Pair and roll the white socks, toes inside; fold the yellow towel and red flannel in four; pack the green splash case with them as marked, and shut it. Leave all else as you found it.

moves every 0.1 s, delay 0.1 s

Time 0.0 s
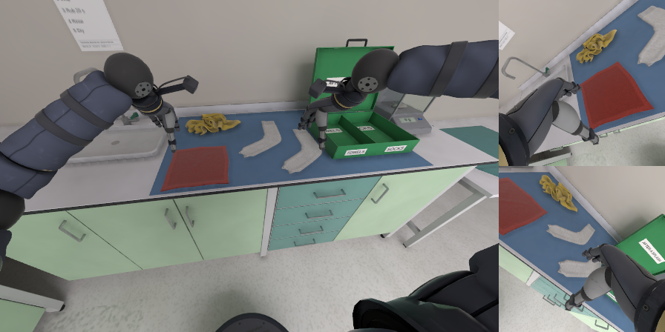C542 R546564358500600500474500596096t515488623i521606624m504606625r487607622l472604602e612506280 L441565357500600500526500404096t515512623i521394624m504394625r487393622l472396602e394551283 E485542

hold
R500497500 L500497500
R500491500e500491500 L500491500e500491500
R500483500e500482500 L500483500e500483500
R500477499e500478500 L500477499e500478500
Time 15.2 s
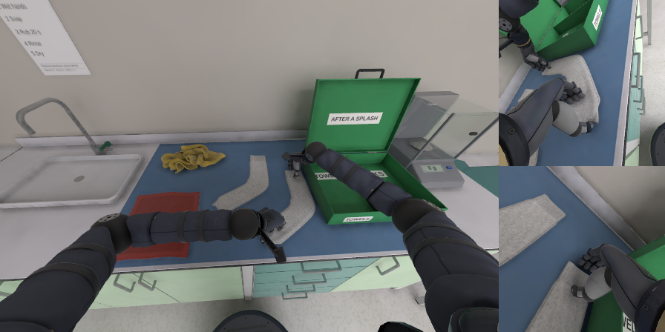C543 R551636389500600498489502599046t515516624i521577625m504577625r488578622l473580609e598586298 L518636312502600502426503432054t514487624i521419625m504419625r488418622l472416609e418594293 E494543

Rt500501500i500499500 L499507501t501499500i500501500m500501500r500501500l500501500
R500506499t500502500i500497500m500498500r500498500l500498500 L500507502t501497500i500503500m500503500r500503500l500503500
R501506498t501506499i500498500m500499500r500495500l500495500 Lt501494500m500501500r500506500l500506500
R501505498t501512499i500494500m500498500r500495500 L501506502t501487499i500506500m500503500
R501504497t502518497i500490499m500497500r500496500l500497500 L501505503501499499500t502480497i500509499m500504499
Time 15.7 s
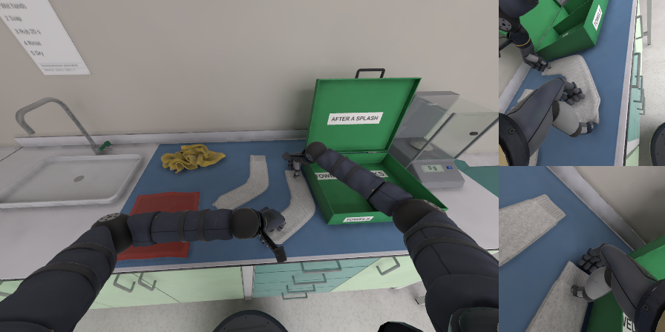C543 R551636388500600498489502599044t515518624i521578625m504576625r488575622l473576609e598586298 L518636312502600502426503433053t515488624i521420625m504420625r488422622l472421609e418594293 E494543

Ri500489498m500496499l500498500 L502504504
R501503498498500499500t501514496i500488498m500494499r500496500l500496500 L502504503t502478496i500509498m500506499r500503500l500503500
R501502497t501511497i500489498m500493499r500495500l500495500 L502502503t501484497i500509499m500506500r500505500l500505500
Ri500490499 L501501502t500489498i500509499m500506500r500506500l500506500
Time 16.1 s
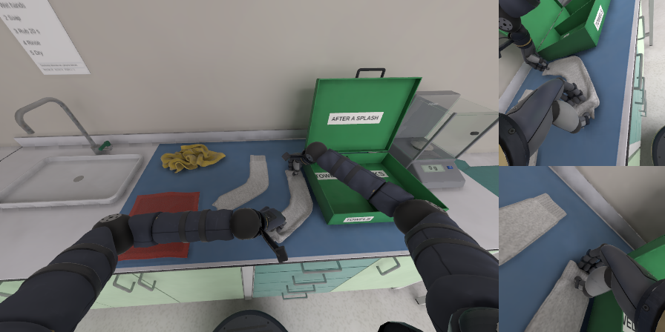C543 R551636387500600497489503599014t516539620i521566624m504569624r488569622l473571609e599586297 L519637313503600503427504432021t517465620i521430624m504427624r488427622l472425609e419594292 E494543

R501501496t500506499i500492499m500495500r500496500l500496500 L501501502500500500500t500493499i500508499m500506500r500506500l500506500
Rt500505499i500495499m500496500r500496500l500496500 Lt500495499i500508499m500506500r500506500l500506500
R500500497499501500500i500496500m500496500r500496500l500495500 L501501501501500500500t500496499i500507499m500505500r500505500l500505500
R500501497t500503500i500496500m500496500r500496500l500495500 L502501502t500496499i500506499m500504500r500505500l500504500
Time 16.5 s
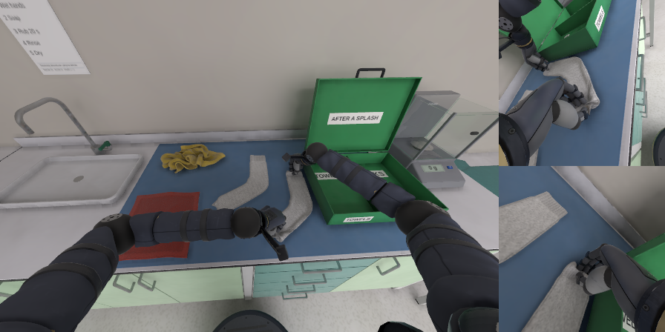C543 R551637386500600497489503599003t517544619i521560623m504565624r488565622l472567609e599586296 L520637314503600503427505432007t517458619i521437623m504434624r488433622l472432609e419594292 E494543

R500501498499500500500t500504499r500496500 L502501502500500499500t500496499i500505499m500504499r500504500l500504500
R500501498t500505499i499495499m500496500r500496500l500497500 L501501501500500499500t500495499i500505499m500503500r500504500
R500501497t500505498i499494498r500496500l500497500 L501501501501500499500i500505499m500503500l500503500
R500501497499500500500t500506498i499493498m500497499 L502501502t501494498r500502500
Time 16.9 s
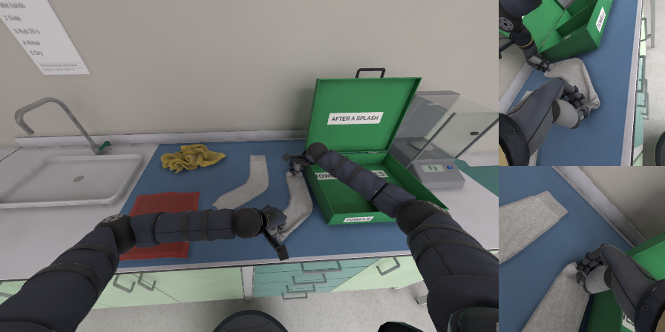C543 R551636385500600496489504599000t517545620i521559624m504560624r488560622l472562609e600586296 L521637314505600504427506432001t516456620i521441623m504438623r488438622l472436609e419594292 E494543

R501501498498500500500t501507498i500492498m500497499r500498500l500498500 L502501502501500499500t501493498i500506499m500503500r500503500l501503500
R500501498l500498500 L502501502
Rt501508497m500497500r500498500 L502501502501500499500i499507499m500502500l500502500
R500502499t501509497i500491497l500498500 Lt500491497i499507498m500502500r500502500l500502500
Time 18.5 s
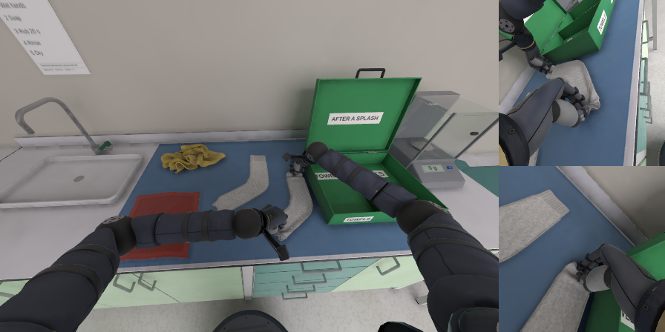C543 R552636384501600493489507599000t516545621i521559625m504556624r488553622l472555609e600586296 L522636315507600506427509432000t516456621i521442625m504444624r488446622l472444609e420595292 E494543

R498494501498501500500l500499500 L498493502
R495485503497502500500i500487496r500499500 L496485503501499499500
R493477504496503500500 L493477503502498498500
R492474504495503499500t501513494 L491475503502498498500e491488504
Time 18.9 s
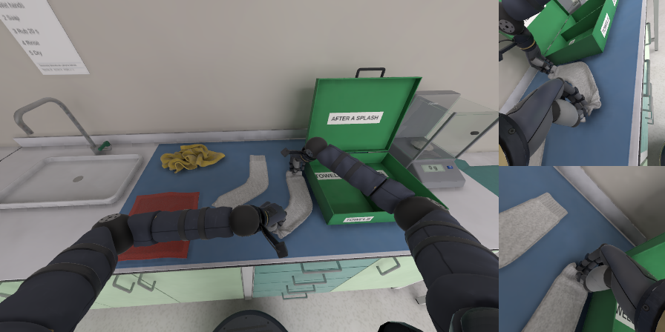C543 R550632384500599490491510599000t517545622i521558626m504555624r488552622l472554609e598584297 L520632316508599507428511432000t516456621i520442625m504445624r488446622l472444609e418594292 E494543

R492475504495503499500m500496498 L492476502502498498500
R494481504496502500500r500499500 L494482502
R497489503497502500500l500499500 L496489502
R499495501 L499494501
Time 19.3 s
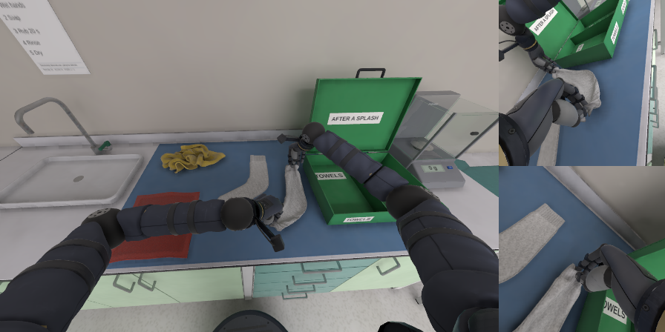C543 R547623385500599483495517598000t517545622i522558626m504554624r488551622l472554609e594580303 L517623317510599510430514430000t516456621i520442625m504445624r488446622l472444609e415590293 E494543

hold
hold
hold
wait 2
R498495502501500500500 L498496503
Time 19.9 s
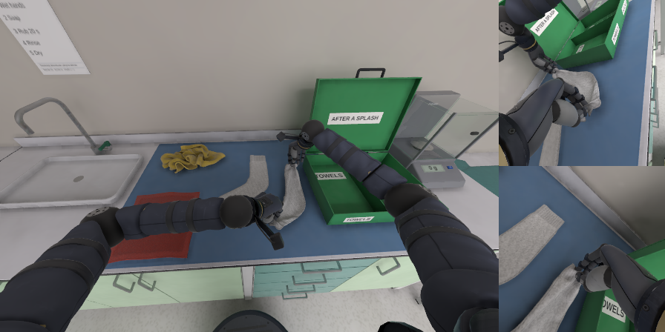C543 R547622385500598482496518598000t517545622i522558626m504554624r488551622l472553609e593579304 L517622317509599510430514430000t516456621i520442625m504445624r488446622l472444609e415589294 E494543

R496490506502501500500 L494490507500502500500
R493482511504503500500 L489482513500503500500
R490477515506504500500 L485477518500504499500
R488474517507504500500 L482474521500505499500
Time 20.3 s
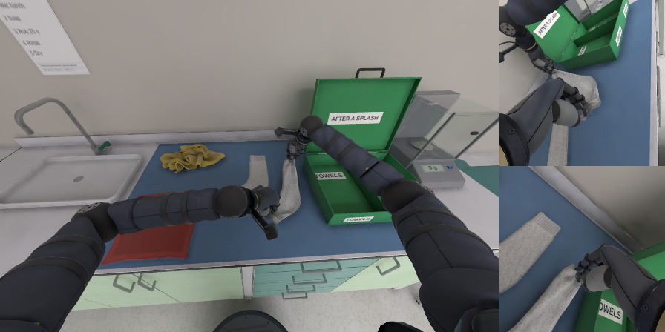C543 R545616389500599487499513599000t517545622i522558626m504554624r488551622l472553609e591578305 L514616322510599510427514433000t516456621i520442625m504445624r488446622l472444609e412585295 E494543

R485475518507503500500 L479475521500505499500
R479481518506502500500 L475481520501503499500
R472489517505501499500 L470489519502502499500e474486490
R469499516505501499500 L468499517502501498500e472493485
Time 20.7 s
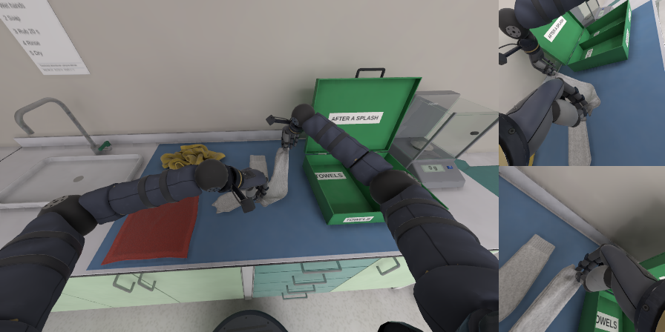C543 R537607397500600496503504600000t517545622i522558626m504554624r488551622l472553609e584574310 L504607331512599510424515437000t516456621i520442625m504445624r488446622l472444609e403577294 E494543

R469507515505500500500 L468509516502500497500e474501481
R471517513504500500500 L471517514502500497500
R474523512504500500500 L474522512502500497500
R477525511503500500500 L476525511503500497500
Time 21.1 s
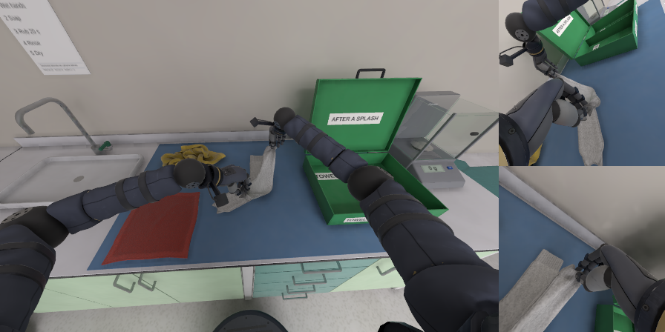C543 R524612404500600502503498600000t517545622i522558626m504554624r488551622l472553609e573574314 L491612338516598513424521438000t516456621i520442625m504445624r488446622l472444609e392577286 E494543

R478524510503500500500 L477525510503500497500
R480523509503500500500 L479523509503500497500
R482522508503500500500 L482522508503500497500
R484521507 L484522507502500497500
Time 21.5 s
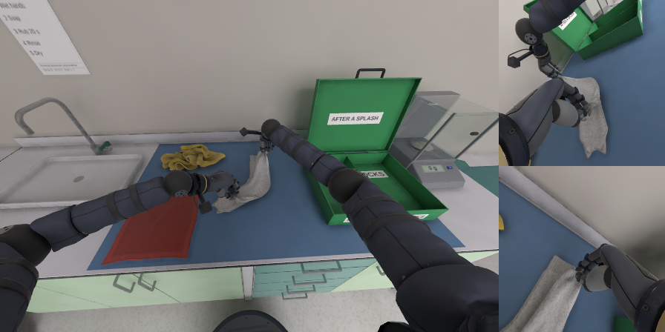C543 R514624409500600507503493600000t517545622i522558626m504554624r488551622l472553609e559578315 L481624343521596518425528440000t516456621i520442625m504445624r488446622l472444609e385581277 E494543

R485520507502500500500 L484521507502500497500
R487518506 L487518506502500497500
R490514504 L490514505503500497500
R494509503 L493510503
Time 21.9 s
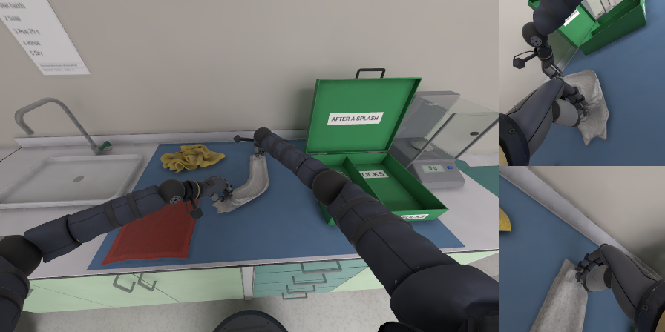C543 R508631411500600508503492600000t517545622i522558626m504554624r488551622l472553609e551579314 L475631345525595520426532440000t516456621i520442625m504445623r488446622l472444609e383583274 E494543

R497505502 L496506501501499499500
R499502501
R499501500
hold
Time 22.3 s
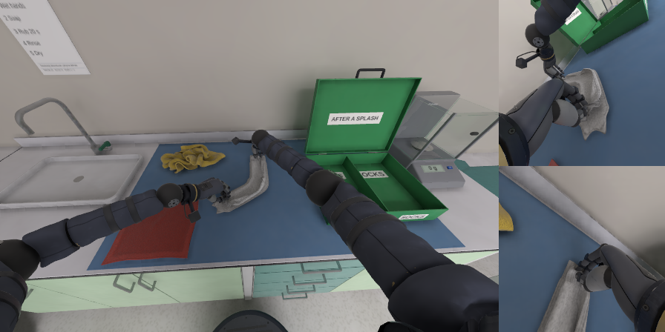C543 R507633412500600508503492600000t517545622i522558626m504554624r488551622l472553609e547578314 L474633346526594522427534440000t516456621i520442625m504445623r488446622l472444609e382584272 E494543

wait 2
Rt500512495m500498499r500501500l500501500 Lt501490496i500510497
Rt499503498i499495497m500502500r499506500l500506500 Lt500498499i500504498m500498500r500496500l500496500
Rt499490502i499503499m500509501r500507499l500511500 Lt499510502i500497500m500492501r500492500l500493500
Rt498484503i499507500m500511502r500510500l500512500 L500500500t498516503i500493500m500490502r500492500l499489500
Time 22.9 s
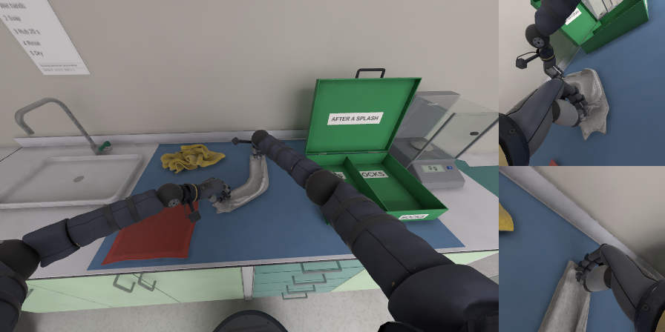C543 R507633412500600508503492600000t516544622i521558625m504557624r487556621l472558609e547578314 L474633346526594522427534440001t516457622i521442624m504442624r488442622l472440609e382584272 E494543

Rt499482503i500508500m500509501r500509500l500509500 Lt499516503i500492501r500492500l500493500
Rt499490501r500508500 Lt499509502i500496501l500495500
Rt500497500i500502500r500504500 Ll501498500
hold
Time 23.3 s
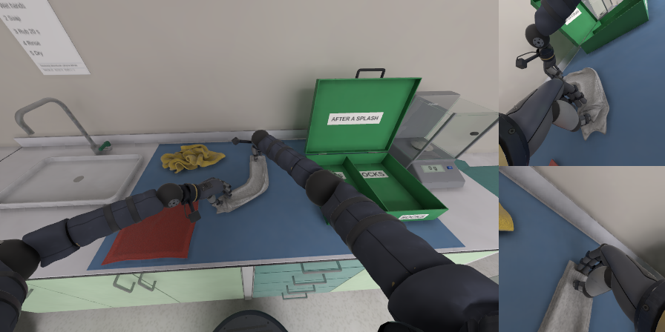C543 R507633412500600508503492600023t515528624i521566625m504565625r488565621l472567609e547578314 L474633346526594522427534440023t515472625i521434626m504435625r488435622l472433609e382584272 E494543

R500498500t500499500i500501500m500501500r500502500l501502500 L500499500t500501500i500498500m500498500r500498500l500498500
R501494501i500501500 L499495499i500498500
R502489501t500495500i500505500m500505500r500506500l500506500 L498489497500501500500t500505500i500495500m500495500r500495500l500495500
R504482499 L497483495
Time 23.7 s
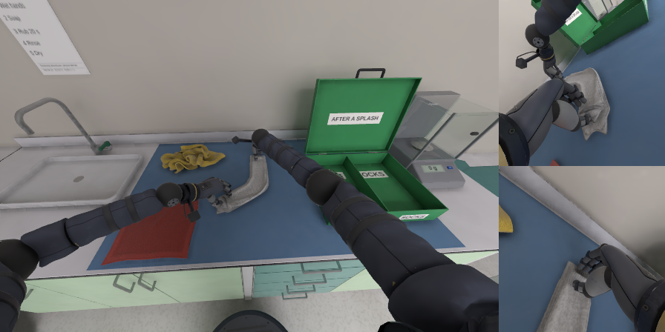C543 R507632413500600508503492600025t515527624i521567625m504566625r488567621l473569609e547578314 L474632346526594522427534441025t515473625i521433626m504433625r488433622l472431609e382583272 E494543

R508478494t500494500i500506500m500506500r500506500l500506500e525497501 L496481495499500501500t500505500i500495500m500496500r500495500l500495500
R517478483501500500500t500495500i500505500m500505500r500504500l500505500e545503499 L497484496498500502500t501504500i500496500m500497500r500496500l500496500
R525480471501499500500t500495500i500505500m500505500r500504500l500504500 L498488498498501503500i500496500m500497500r500496500l500496500e497488504
R531482461500498500500t500495500i500505500m500505500r500505500l500505500 L499491499498501504500t500503500m500497500r500497500l500497500
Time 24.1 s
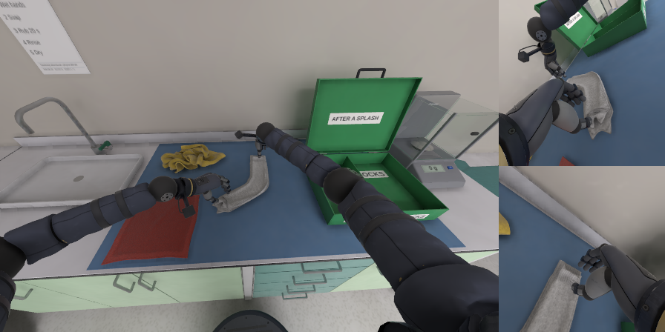C543 R513622408501600510503490599038t515520624i521574625m504574625r487574621l472576609e559577315 L472624344525595520426532440037t515479625i521427626m504428625r488427622l472425609e380579271 E494543

R534483456500498501500t500495500i500504500m500504500r500505500l500504500 L500493500497501504500t500504500i500497500m500496500r500497500l500497500
R535483454500498500500t500494500i500505500m500505500r500505500l500505500 L500495499496501504500
R535482453500498500500t500495500i500504500m500504500r500504500l500504500 L499495500497501504500t500504500i500496500m500496500r500496500l500497500
R535482454500498500500t500494500i500505500m500505500r500505500l500505500 L499495500497501504500r500497500l500497500
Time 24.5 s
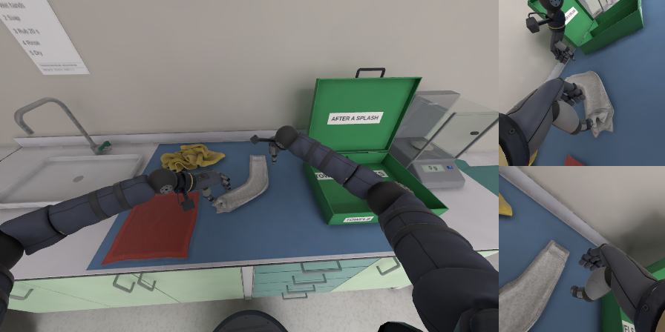C543 R527614389500599511500489599051t515514624i521580625m504580625r487580621l472582609e585581307 L471621344519597515424525440044t515483625i521424626m504423626r488423622l472421610e380575274 E494543

R535483454500498500500i500504500m500504500r500504500l500504500e549492471 L499495500497501504500t500503500i500496500m500497500r500496500l500496500
R535483454t500495500i500506500m500506500r500506500l501503500e547488469 L499495500497501504500
R535482454500499500500t500496500l500504500e544486466 L499495500497501504500t500503500i500497500m500497500r500497500l500497500
R535482455500498500500t500494500i500506500m500506500r500506500l501503499e542483463 L499495500497501504500
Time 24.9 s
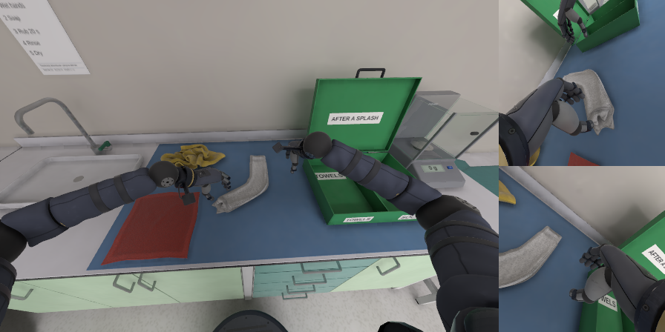C543 R542607368500599513498487599063t515508624i521586625m504586625r487586621l473588609e606579294 L471620343514599510421517441051t515486625i521420626m504420626r488419622l472417610e381573277 E494543

R535483455500498500500l500503499 L499495500497501504500t500504500i500497500m500497500r500497500l500497500
R533484456500498500500t501494500i500505500m500505500r500505500l500505498 L499495500497501504500
R529484461i500504500m500504500r500504500l500505498 L500495500497501504500m500498500r500498500
R522488472500499500500t500496500m500504500l500504499 L500497500
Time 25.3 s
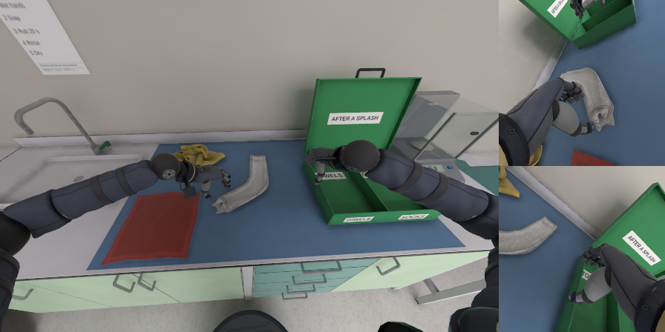C543 R557599349500599514495486599075t515502624i521592625m504592625r487592622l472593608e624570277 L470617343508600506420510441058t515490625i521417626m504417626r488416622l472414610e382570279 E494543

R513493483t500498500i500502500r500502500 L499499500499500501500m500499500
R505497493
hold
hold
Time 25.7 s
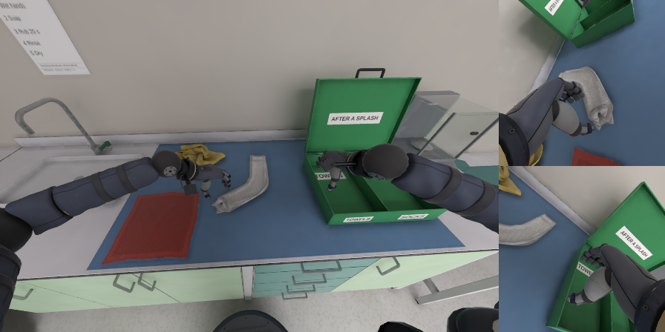C543 R562597343499599514494486599080t515499624i521594625m503594625r487595622l472596607e630563266 L470617343506600504419507441059t515490625i521416626m504416625r488416622l472414610e383569281 E494543

hold
L502508501t500502500i500498500m500498500r500498500l500498500
L504519501t500504500i500496500m500496500r500496500l501498500
L506530502500501501500l501498500
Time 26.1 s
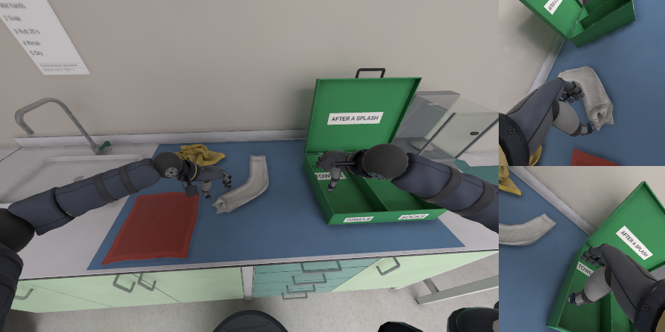C543 R562597343500599514495486599080t515499624i521594625m503595625r487595622l472596607e630563267 L470619344506600504419507441061t515491625i521415626m504415625r488415622l472412610e383570281 E494543

L507537503i500497500l500498499
L505532502500501500500m500499500r500499500
L502524500
L500514500
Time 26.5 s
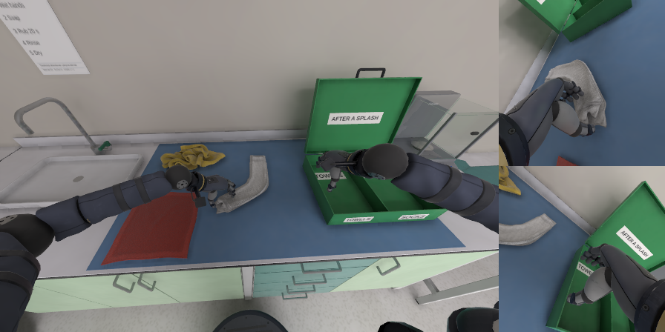C543 R562597343500599514495486599080t515499624i521594625m503595625r487595622l472596607e630563266 L473633344505600504418507442067t515494625i521412626m504412625r488412622l473413610e387577281 E494543

L500507500i500501500m500501500r500501500l500497499
L500503500t500497500r500505500l500501499
L500502500501500499500t501490500i500504500m500503500l499502499
Lt501483499i500507500m500505499l499501499
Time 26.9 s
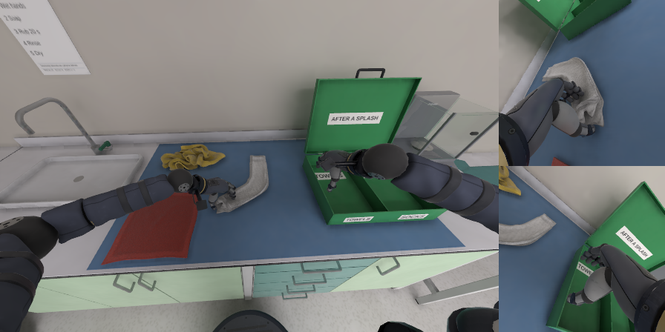C543 R562597343500599514495486599080t515499624i521594625m503594625r487595622l472596607e630563267 L473636345506600504418507443067t515494625i521413626m504413625r488414622l473415610e388578282 E494543

L501502501t501482499i500507500r500502500l499500499
L502502502501500498500t501480497i500509499m500507499r500504500l500502500
R501500501 L502502502t501480496i500512498m500510499r500508500l500507500
L502501501501500498500t501488498i500509499m500509500r500509500l500509500
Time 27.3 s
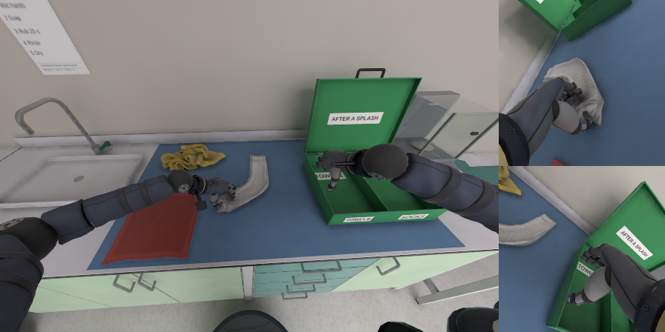C543 R562597343500599514494486599080t515499624i521594625m503595625r487595622l472596607e630563266 L473636345507600505419509443034t516472622i521424625m504422624r488420622l473418610e388579281 E494543

L502500500501500498500t500497500m500506500r500508500
L500500500501500498500t499505501i500500501m500502500r500503500
L500500500t499509502i500498501m500500501r500499500
L501500501501500499500t499511502i500497500m500498501l500499500
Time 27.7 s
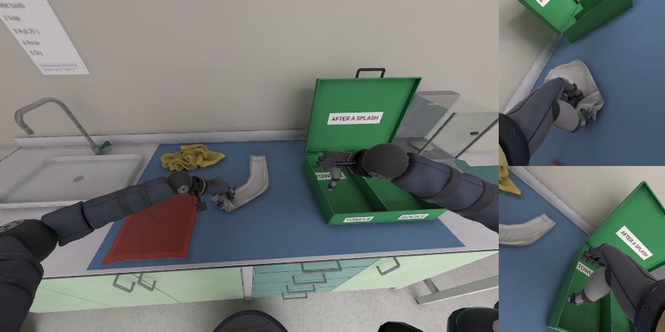C543 R562597343500599514495486599080t515499624i521594625m503595625r487595622l472596607e630563266 L474636345510599507419512443028t516471622i521428625m504427624r488427622l472424609e387580281 E494543

L502500501501500499500t499506502i500499500m500499501r500501500l500502500e499498500
L501501501501500499500t499506501i500501500m500501500l500501500
L500502500501500499500t500502501i500503500m500504500r500504500l500503500
L500502500501500498500t500497500i500502500m500501500r500504500l500504500
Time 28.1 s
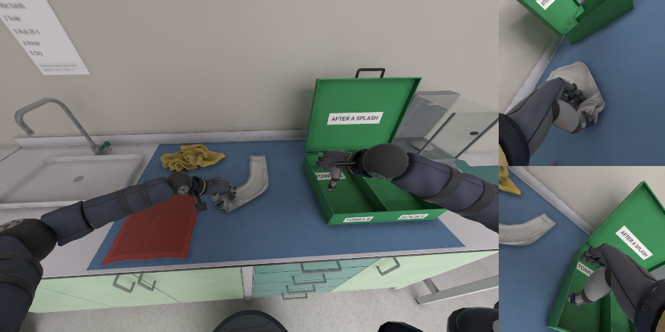C543 R562597343500599514495486599080t515499624i521594625m503595625r487595622l472596607e630563267 L475636346512599509419514443034t515476624i521428625m504427625r488428622l472426609e387579281 E494543

L500502501501500498500t501488498i500505499m500503499r500504500
L501503501t502480495i500509498m500504499r500503500l500503500
L502503502501500499500t502480495i500509498m500505499r500502500l500503500
L502501502501500498500t501487496i500508499m500505499r500503500l500503500
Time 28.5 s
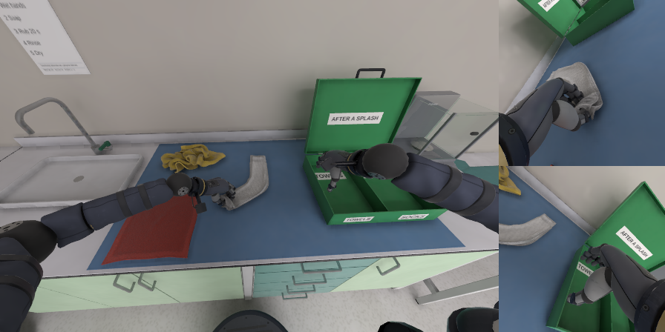C543 R562597343500599514495486599080t515499624i521594625m503595625r487595622l472596607e630563266 L475636346513599509419516443015t516462621i521435624m504431624r488432622l472430609e387580280 E494543

L501499501501500498500t500493498i500506499m500505499r500504500l500504500
L501500500501500499500t500495499i500505499m500504500r500504500l500504500
L501500500501500499500t500495499i500505499m500504500r500504500l500504500
L501500501501500499500t500494498i500506499m500504500r500503500l501503500
